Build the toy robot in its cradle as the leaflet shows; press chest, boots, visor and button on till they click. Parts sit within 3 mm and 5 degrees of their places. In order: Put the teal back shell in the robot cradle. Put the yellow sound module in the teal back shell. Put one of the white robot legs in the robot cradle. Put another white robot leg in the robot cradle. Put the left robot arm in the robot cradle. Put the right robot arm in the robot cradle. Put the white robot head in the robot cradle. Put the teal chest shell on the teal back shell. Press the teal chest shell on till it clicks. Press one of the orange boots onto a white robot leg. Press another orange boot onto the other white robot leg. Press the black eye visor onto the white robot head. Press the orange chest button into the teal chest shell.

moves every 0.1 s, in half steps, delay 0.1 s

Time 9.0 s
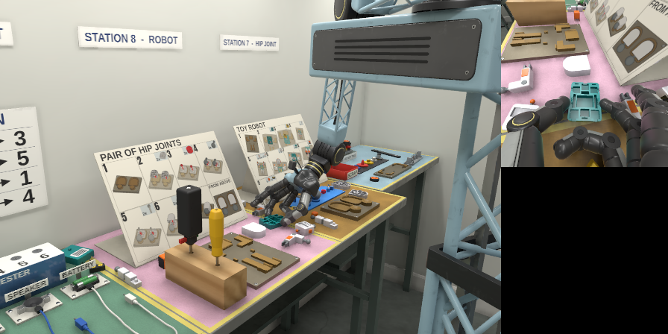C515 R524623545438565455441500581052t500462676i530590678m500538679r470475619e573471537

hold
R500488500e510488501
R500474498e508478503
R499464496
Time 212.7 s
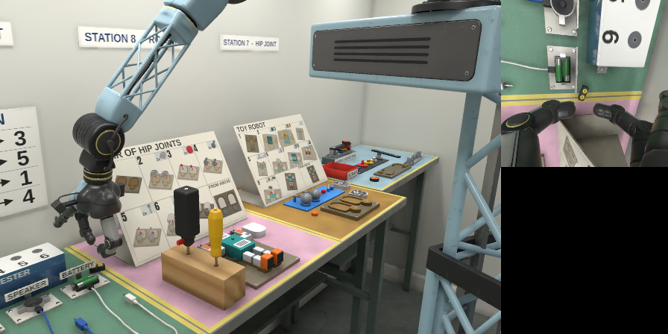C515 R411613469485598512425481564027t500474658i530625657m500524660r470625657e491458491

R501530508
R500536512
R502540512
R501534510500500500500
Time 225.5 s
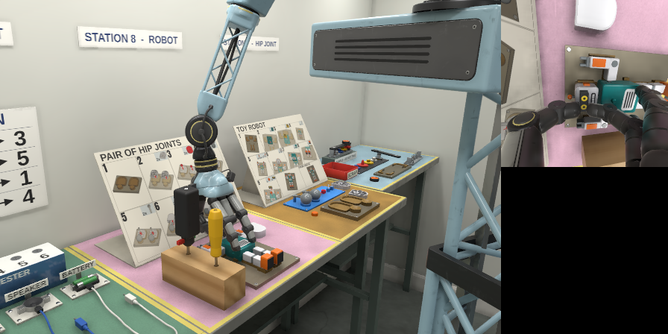C515 R479618498513599490577484438007t500482657i530597675m500513659r470596676e517445513

R500500500
hold
hold
R502502498
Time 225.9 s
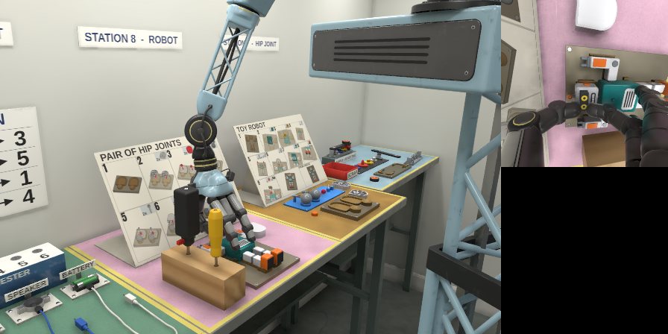C515 R479618498513599490577484438007t500483658i530596676m500513660r470596676e517445513

hold
hold
R500500500
hold
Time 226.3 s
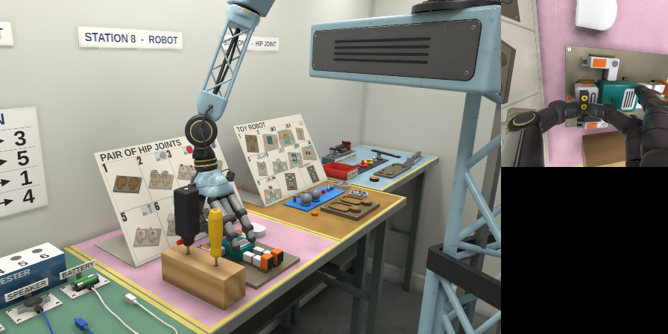C515 R479618498513599490577484438007t500483658i530596676m500513660r470596676e517445513

hold
hold
R500500500
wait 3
Rt500509495m500485491r500499500
Rt500503499m500495498
Rt500499500i500501500m500501500r500501500
Ri500501500r500501500
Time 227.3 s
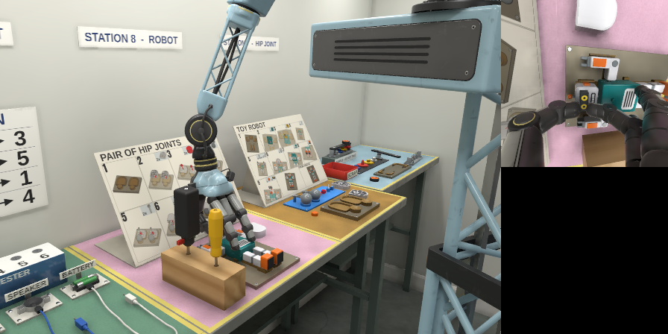C515 R479618498513599490577484438007t500482658i530596676m500513660r470595676e517445513

Rt500498500i500499500
Ri500499500m500502500
Rt500496500m500504500
Rt500494500i500511494m500509500r500510494
Ri500517490r500517490
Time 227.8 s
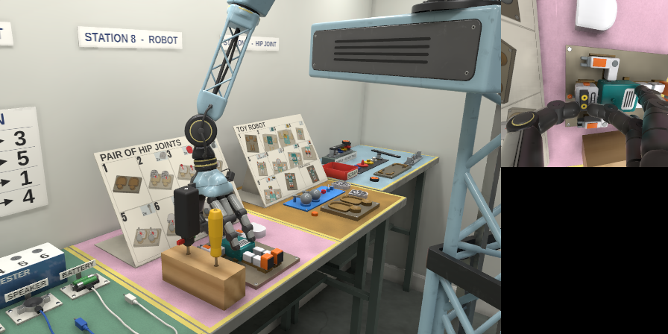C515 R479618498513599490577484438013t500480658i530596676m500516660r470596676e517445513

Ri500517490r500517490
Ri500515490r500516489
Ri500512491r500513490
Ri500509492
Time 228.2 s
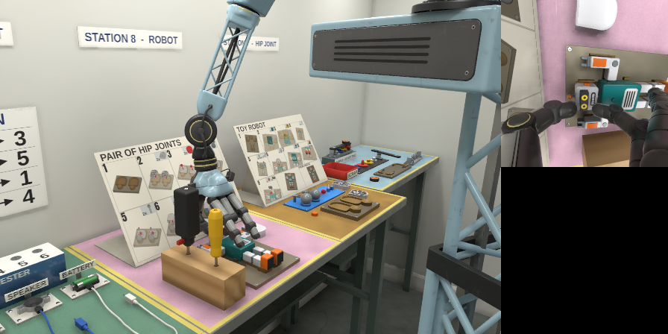C515 R479618498513599490577484438023t500475658i530616664m500522660r470616664e517445513

Ri500506495r500506495
hold
hold
R509492505t500498500m500502500
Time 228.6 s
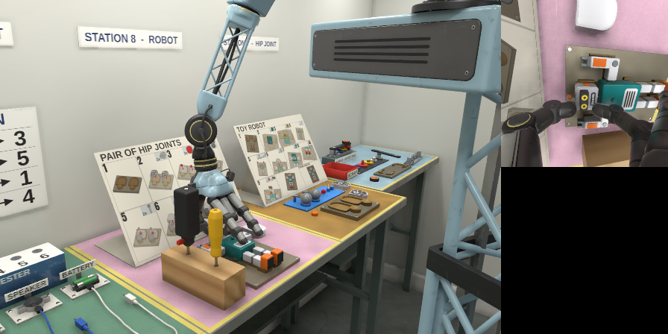C515 R479618498513599490577484438024t500475658i530624657m500522660r470624657e517445513

R520486513t500495500m500505500
R535480525
R549478540502498500500
R563478552
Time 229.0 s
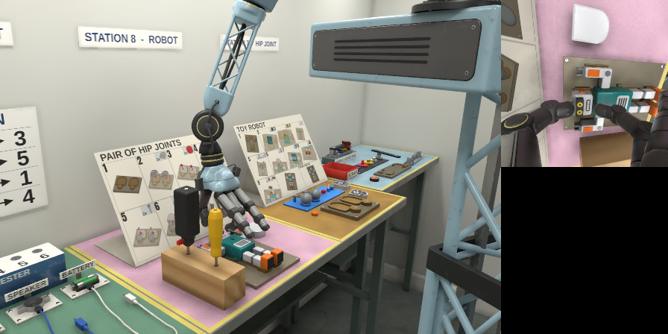C515 R486614503513599491577484438033t500471658i530624657m500527660r470624657e522440516

R575480564504496501500
R584486571504496501500
R584490571504496501500e557476525
R584492571504498501500e555480522
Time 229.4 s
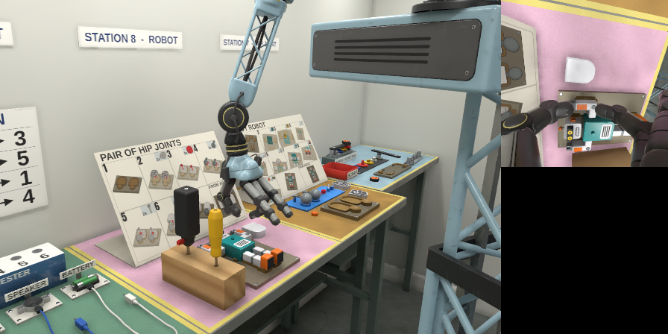C515 R503611517512599494579487440034t500470658i530624657m500527660r470624657e535434521

R586494571506496501500
R588498574506496501500
R586500573504496501500
R586502573504498503500
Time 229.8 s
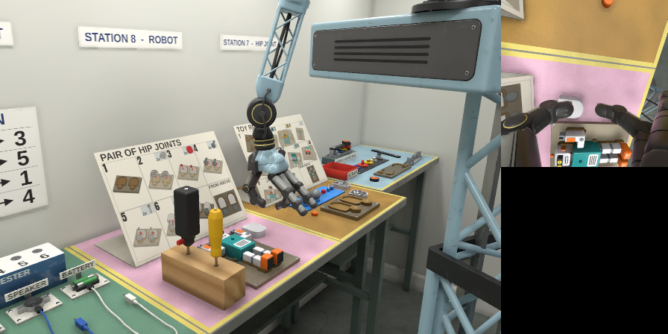C515 R522610533512599498581489442034t500470658i530624657m500527660r470624657e548432526

R586506573506498503500
R584508571506498501500e554502516
R581510569506496501500
R573512563
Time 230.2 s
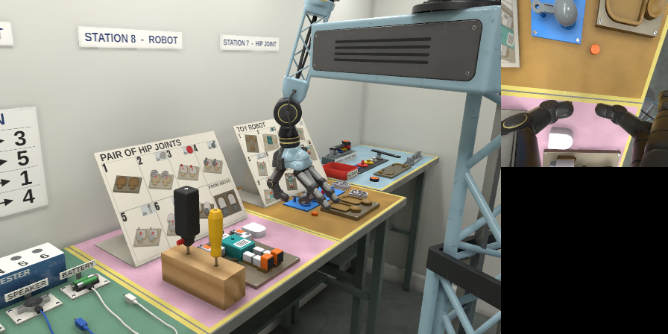C515 R540612548510599501582492443034t500470658i530624657m500527660r470624657e563433531

R566514556504498501500
R556516547504498501500
R545520537
R534520529502500500500
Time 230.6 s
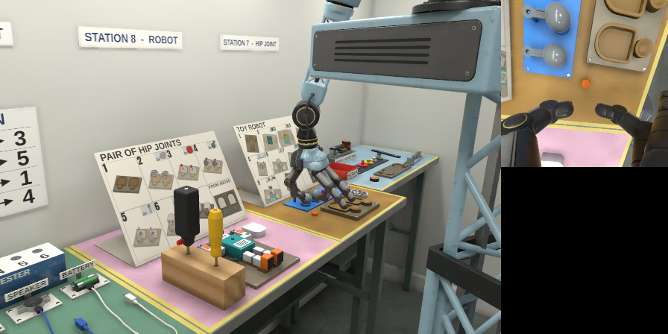C515 R552615558510599503583493444034t500470658i530624657m500527660r470624657e575437534

R527520522502500500500
R514518512
R504516503
hold
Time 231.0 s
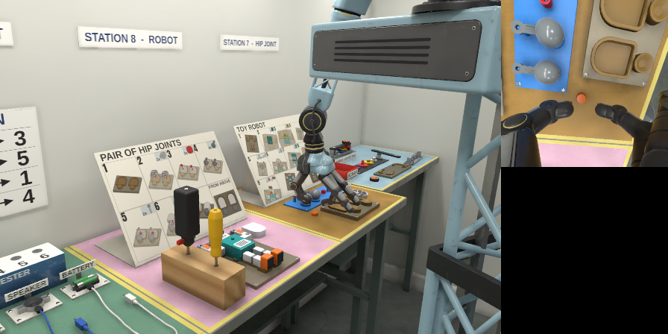C515 R556619561510599504583494444034t500470658i530624657m500527660r470624657e577441535

R500502500
hold
hold
R500506500
R498514502
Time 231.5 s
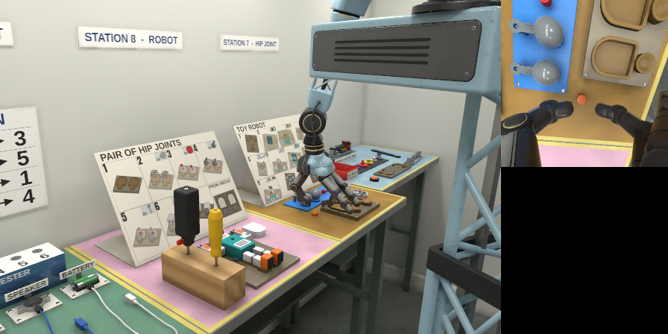C515 R556620561510599504583494444034t500470658i530624657m500527660r470624657e577442535

R496524501502500502500
R494528501
R496526499e480520501
R498520500e482518501
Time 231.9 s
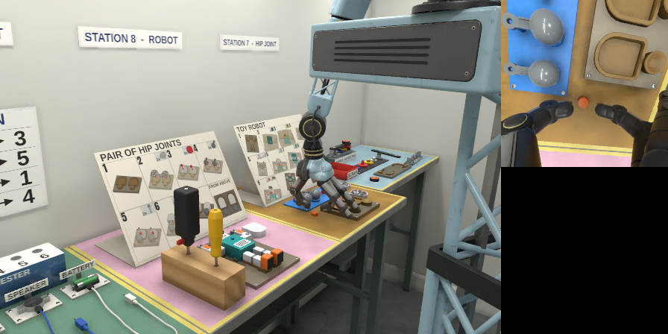C515 R555625561509600504583495444034t500470658i530624657m500527660r470624657e574446536

R500514500
R500510500
R500504500
hold
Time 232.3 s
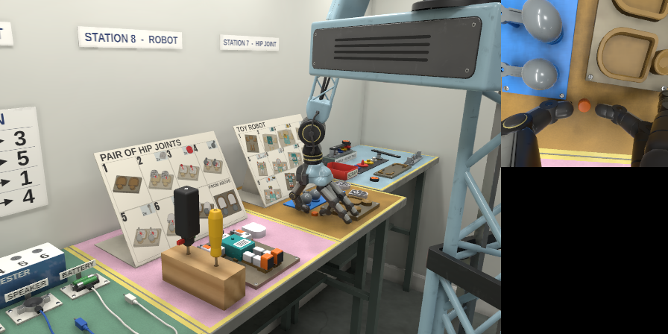C515 R555628561509600504583495444034t500470658i530624657m500527660r470624657e573449536

hold
Rt500506500m500496500
Rt500507500m500495500
Rm500495500
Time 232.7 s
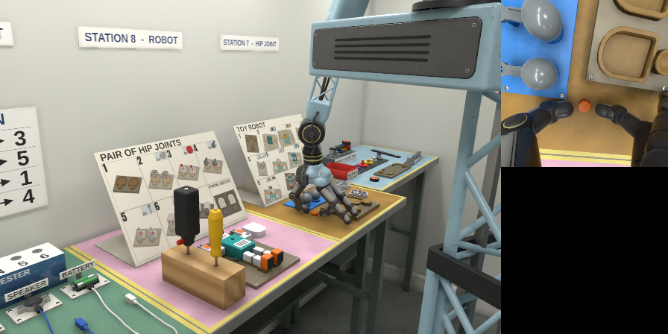C515 R555628561509600505583495444030t500472658i530624657m500526660r470624657e573448536

Rm500495500
Rt500502500m500495500
Rt500502500m500495500
Rt500503500m500495500
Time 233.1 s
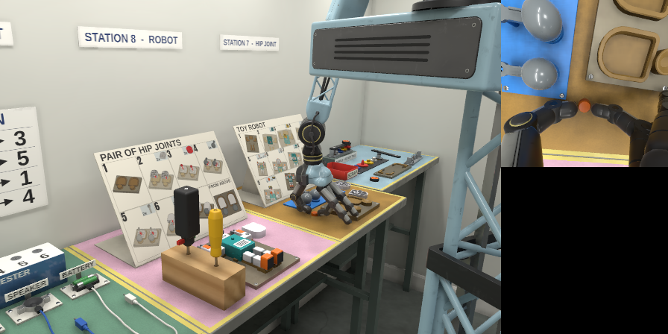C515 R555628561509600505583495444019t500477658i530624657m500520660r470624657e573448536

Rt500504500m500495500
Rt500499500m500499500
Rt500501498i500499501m500497498r500499501
Rt500502498i500493505m500495497r500493505
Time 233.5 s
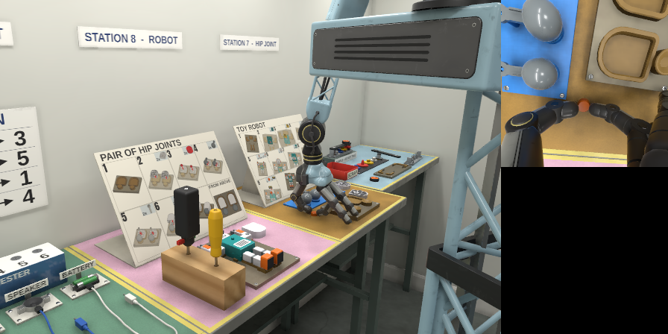C515 R555628561509600505583495444016t500478658i530624657m500517660r470624657e573448536

Ri500493506r500493506
Rt500503499i500492506m500495498r500492506
Ri500493506r500493505
Ri500492506r500492506
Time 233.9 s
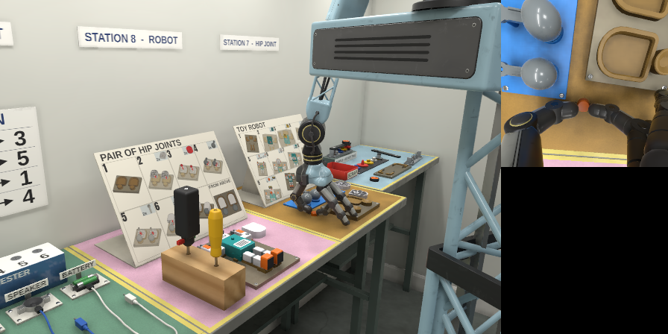C515 R555627561509599505583495444014t500478658i530619662m500516660r470615664e573448536

Ri500492506r500494504
hold
R500496502
R500484502i500492505r500499501
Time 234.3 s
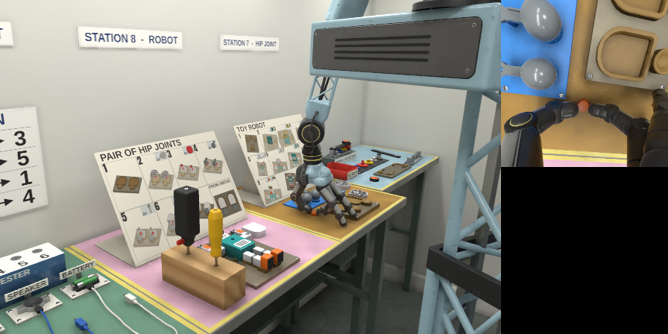C515 R555627561510599504583494444014t500478658i530617664m500516660r470609669e573448536

R496470497
R490460488500496502500t500504498i500494504r500499501
R478452474500492500500i500496503m500494498r500497502
R462446458500484500500t500505498i500494504r500496502
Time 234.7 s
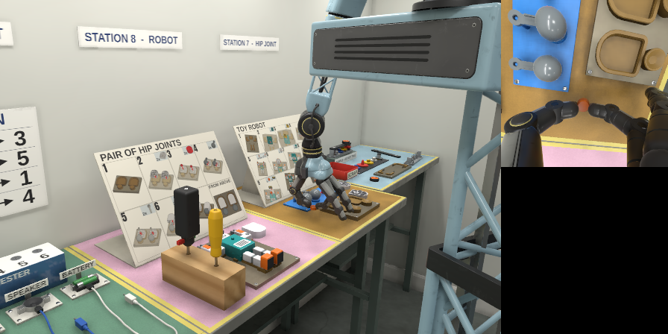C515 R553619559509599505584495446014t500478658i530608669m500516660r470608670e571440534

R446446441500476500500i500493504m500492497r500495503
R438452428500470498500t500506498i500493504m500492496r500494503
R433462421500466498500i500493503m500491496r500493504e407452458
R431472421498464500500i500494503r500494503e427466463
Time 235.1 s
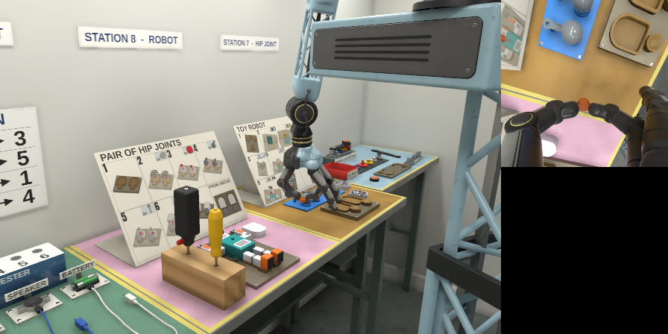C515 R540609545508599508594496465014t500479658i530600674m500516660r470601673e552427526

R433478421498462500500i500495502r500494503e438474467
R433482421500462500500e450482472
R431488419500462500500e459490478
R433492421500462500500e449494474
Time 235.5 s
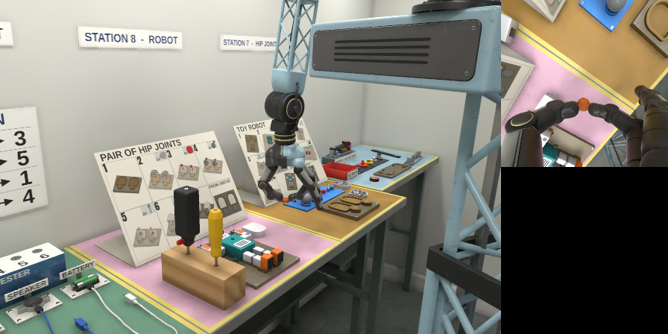C515 R525605528505599509600495493014t500479659i530595676m500516661r470596676e541423520

R435494424500462500500e446496472
R431498423500462500500e446502472
R433502423500462500500e446506472
R433504423498464500500e444510469
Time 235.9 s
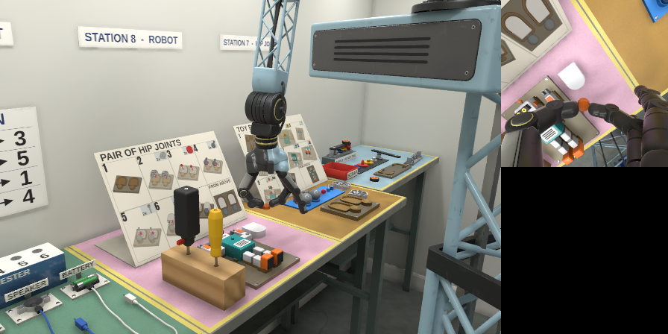C515 R510604512503599511598495521014t500479659i530595676m500516661r470596676e529423514

R436508428500466500500
R441510433500470500500
R450514442500474500500
R457516451500480502500
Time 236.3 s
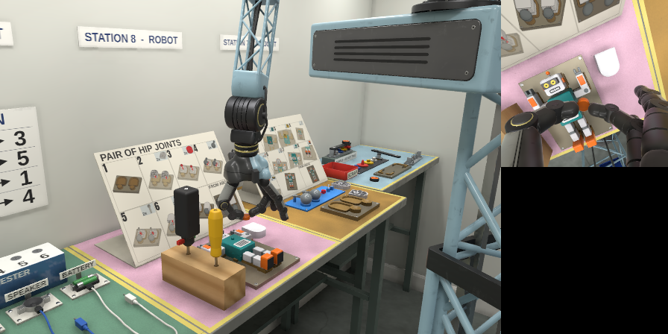C515 R497607498501599511590494543014t500479659i530595676m500516661r470596676e517426508

R465518462500486502500
R476518474500492500500
R484518484500496500500
R491516491
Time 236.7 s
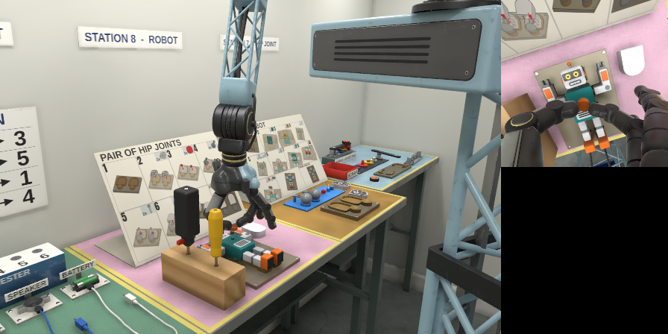C515 R491611492500599512587494550014t500479659i530595676m500516661r470596676e512431505

R498512498
hold
hold
hold
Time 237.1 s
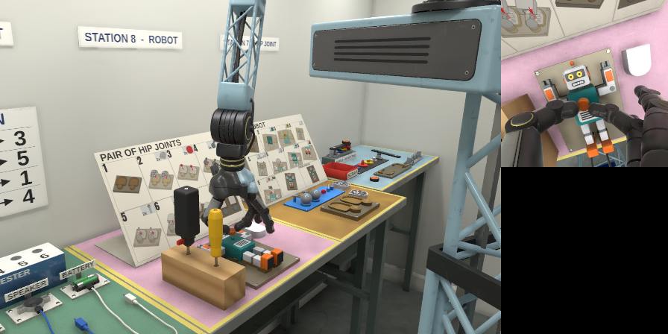C515 R490612492500599511587495550014t500479659i530595676m500516661r470596676e512432506

R504504501498500500500
R504508501496502499500
R504510499494502501500
R502508500
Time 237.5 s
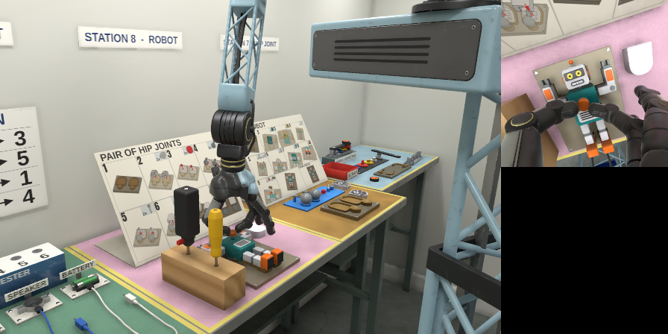C515 R491614492500600509587496549014t500479659i530595676m500516661r470596676e512433507

R502504500498500500500
hold
R500500500
hold
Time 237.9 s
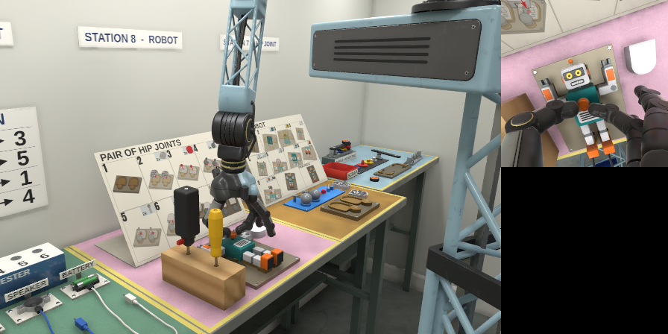C515 R491614492500600508587496549014t500479659i530595676m500516661r470596676e512434507

hold
hold
hold
R500504500
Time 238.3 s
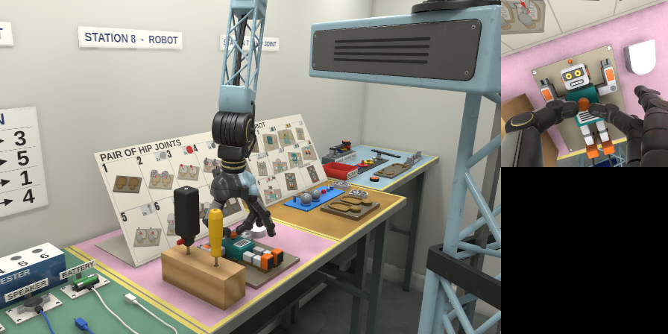C515 R491614492500600508587496549014t500479659i530595676m500516661r470596676e512434507

R502506500
R502506500498502498500
R500506500
R500506498500500500500
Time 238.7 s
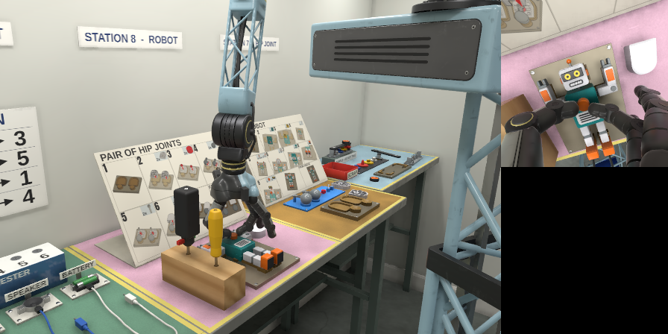C515 R491615492501600507587496548014t500479659i530595676m500516661r470596676e511435506

R502506498
R502506500
R500506500
R500508500
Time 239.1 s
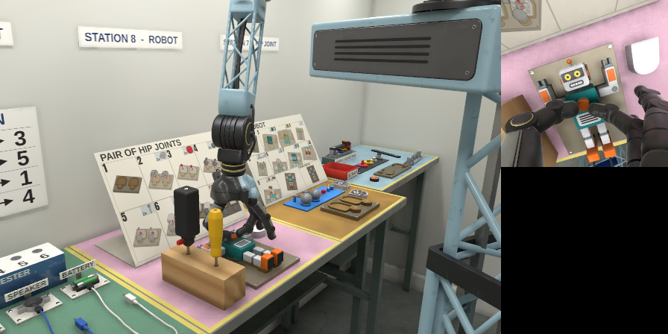C515 R491616492500600507587496549014t500479658i530595676m500516661r470596676e511436507

R500508500
hold
R500500500
hold
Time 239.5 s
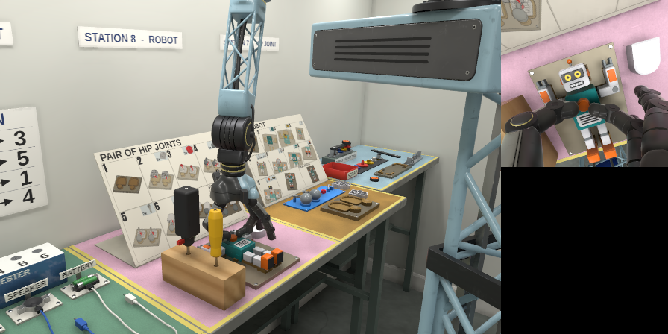C515 R491616492500600507587496549014t500479658i530595676m500516660r470596676e511436507

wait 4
Rt500503498m500494497r500499500
Rt500501499m500498499r500499500
Rt500499500m500501500r500501500
Rr500501500
Rt500498500m500502500
hold
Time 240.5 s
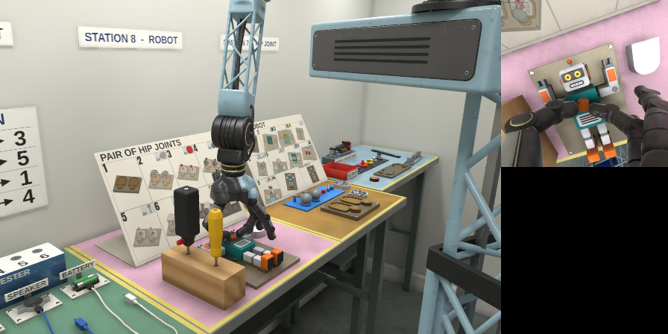C515 R491617492500600507587496549017t500477658i530595676m500518660r470596676e511436507

Rt500495500m500505500
Rt500493500i500512494m500508500r500512494
Ri500517491m500508500r500517490
Rt500497500i500517490m500505500r500516490
Ri500516489r500514490
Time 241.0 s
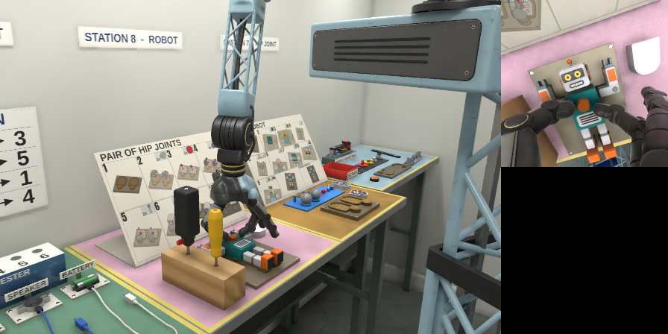C515 R491617492500600507587496549031t500471658i530610668m500526660r470610668e511436507

Ri500513490r500513490
Ri500510492r500510492
Rr500506495
hold
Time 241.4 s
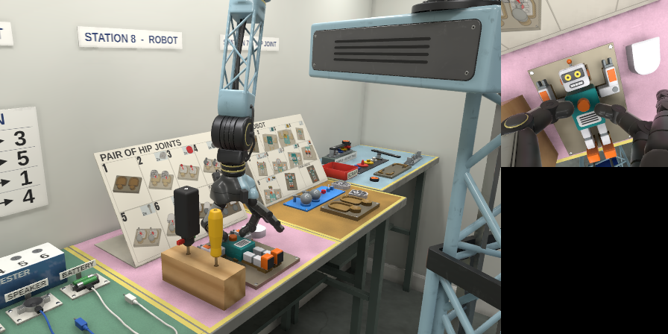C515 R491617492500600507587496549032t500471658i530624658m500526660r470623658e511436507

hold
R502488500t500498500i500501499m500502500r500501499
R502472500t500495500m500506500
R502452498t500492501m500509501
R505438497502498500500t500489506m500511506
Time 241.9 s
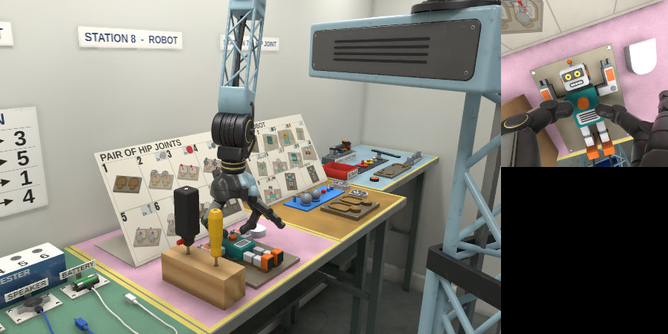C515 R492613492500600507587496549037t500469658i530624657m500530661r470624657e512430505

R509430491507496505500t500488511m500510510
R516432486513492508500t500488515m500507512
R525442483518486513500t500488512m500510511
R523454479524482518500t500489508m500512508
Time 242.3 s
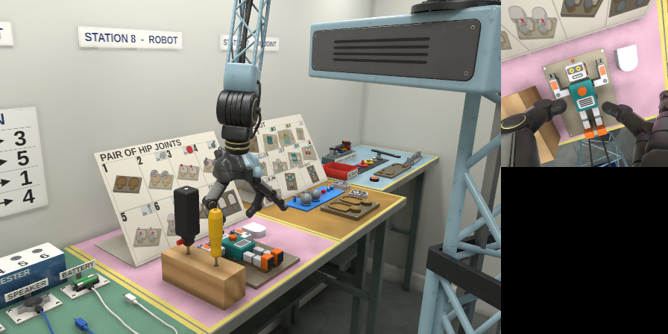C515 R494598490496599514585496552064t500454671i530625657m500542672r470625657e521420508

R524466477525482522500t500489503m500513504
R524476477525482524500t500489500m500511501
R524484477525482524500t500489499m500511500
R524488477524482526500t500489499m500511500
